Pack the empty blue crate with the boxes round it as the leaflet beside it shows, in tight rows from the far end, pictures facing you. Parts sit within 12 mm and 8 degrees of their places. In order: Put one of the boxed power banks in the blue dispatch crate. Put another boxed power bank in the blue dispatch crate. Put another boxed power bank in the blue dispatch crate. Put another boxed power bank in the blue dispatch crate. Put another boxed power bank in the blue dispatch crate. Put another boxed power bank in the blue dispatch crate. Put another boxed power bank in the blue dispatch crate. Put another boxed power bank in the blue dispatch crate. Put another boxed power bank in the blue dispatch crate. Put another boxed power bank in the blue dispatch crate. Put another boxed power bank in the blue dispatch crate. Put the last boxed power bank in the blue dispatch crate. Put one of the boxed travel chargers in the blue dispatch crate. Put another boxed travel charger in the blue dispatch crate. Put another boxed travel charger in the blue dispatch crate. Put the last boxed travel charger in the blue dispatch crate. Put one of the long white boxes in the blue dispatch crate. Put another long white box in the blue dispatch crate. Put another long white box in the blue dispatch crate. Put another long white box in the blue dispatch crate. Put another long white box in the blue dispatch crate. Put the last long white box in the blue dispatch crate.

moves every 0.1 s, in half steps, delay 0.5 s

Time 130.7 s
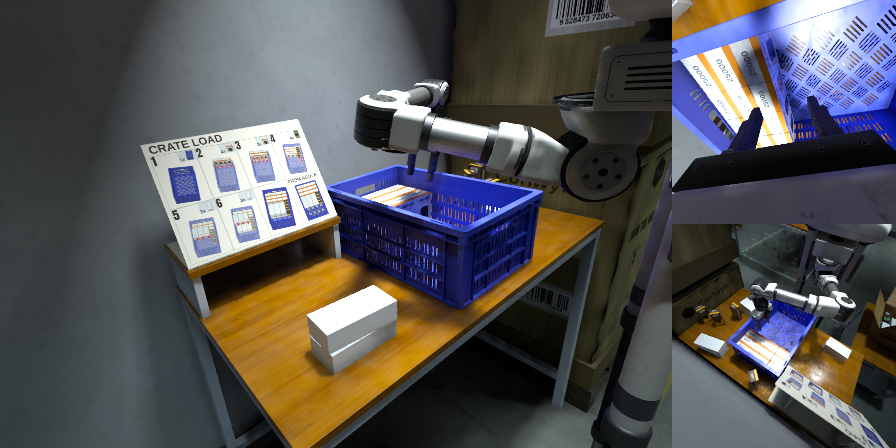C522 R554572506485599500560509421062e516520426

R613528563503504492500
R612534562501504493500
R611540563501502493500
R604544559501502493500
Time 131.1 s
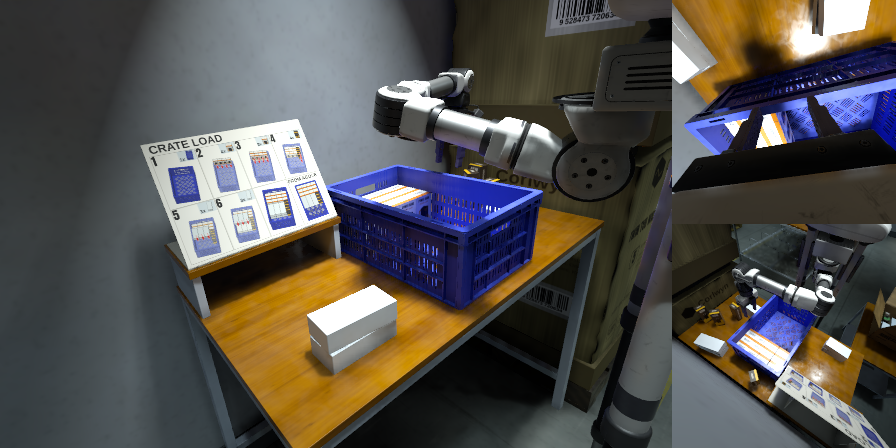C522 R578568520491600499559505419062e527518446

R578548543
R548550527501502497500
R520536512
R505518504
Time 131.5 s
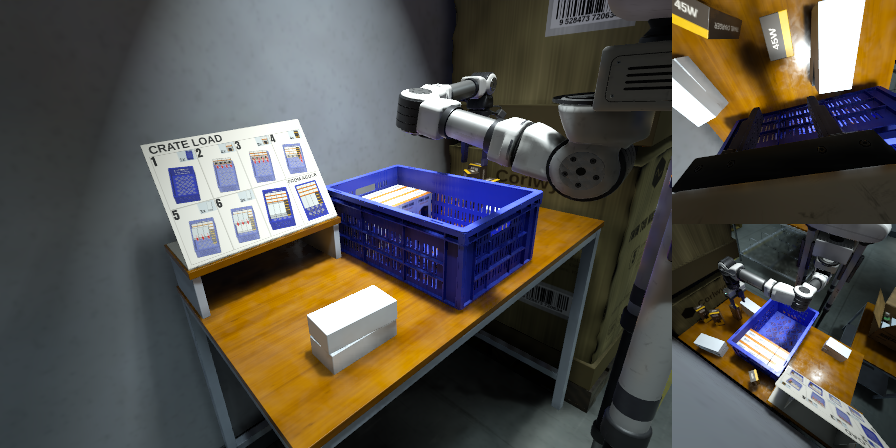C522 R599573531496600500558503418062e542521463

R500504500
hold
hold
hold
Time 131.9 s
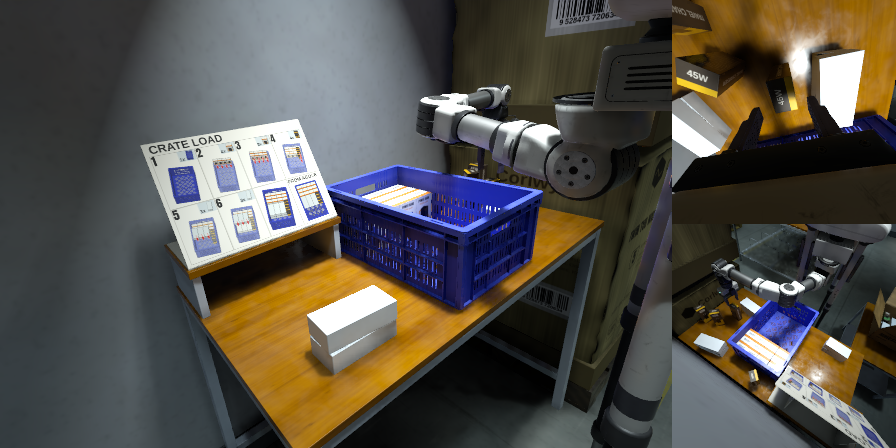C522 R616584541499600500557501418062e555527474

R498524501
R500546500500498500500
R500558500
R500550500500500500473
R500534500
